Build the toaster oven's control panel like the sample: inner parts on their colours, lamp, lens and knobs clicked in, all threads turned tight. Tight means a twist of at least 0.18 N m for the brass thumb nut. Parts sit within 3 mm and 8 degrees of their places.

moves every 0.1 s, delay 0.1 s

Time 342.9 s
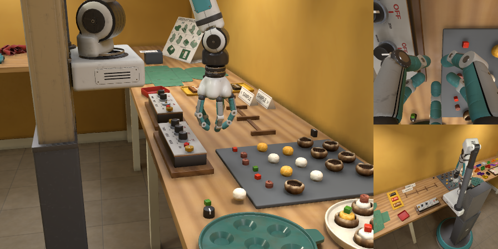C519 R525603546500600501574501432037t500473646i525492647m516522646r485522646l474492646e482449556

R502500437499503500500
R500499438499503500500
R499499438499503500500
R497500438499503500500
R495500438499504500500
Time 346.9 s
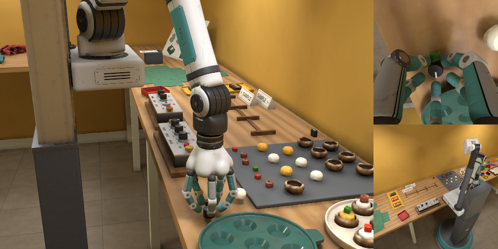C519 R517624470500600500563500423037t500473646i525492647m516522646r485522646l474492646e485473511

R499504500
R499503500
R500501501
hold
hold
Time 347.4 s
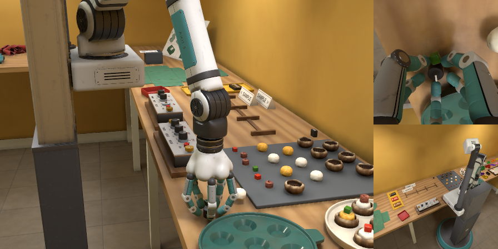C519 R517626470500600500563500423037t500473646i525492647m516522646r485522646l474492646e486475510

hold
R499500501t500503500i496501500m498498500r501498500l503500500
Rt500504500i495501500m498497500r502497500l504501500
Rt500504500i495501499m498497500r502497500l504501500
R499499500t500504500i495502499m498496500r502497500l504501500
Rt500504500i495502500m498497500r502496500l504501500
Rt500504500m497497500r502496500l504501500
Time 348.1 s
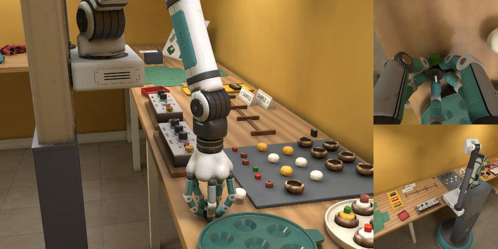C519 R517626470500600500563500423029t500478646i520493646m514518646r487519646l478493646e486475510

Rt500504500i496501500m497497500r502496500l505502500
Rt500499500i500499500m497496500r500501500l500500499
Rt500502499i495501498m498497498r502497498l504501498
R499499501t500509495i487504493m493491493r508490493l513504493
R499495501t500515492i480507487m489485488r512483488l521507488
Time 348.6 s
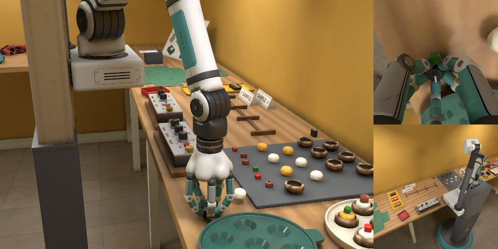C519 R517626470500600500563500423023t500481646i517494647m511515647r488516646l481494647e486475510

R499488501t500516491i478507485m488483487r513482487l523507486
R500478501i478507486
R500469503i479507487
R503465510501498500500
R506465519501495500500
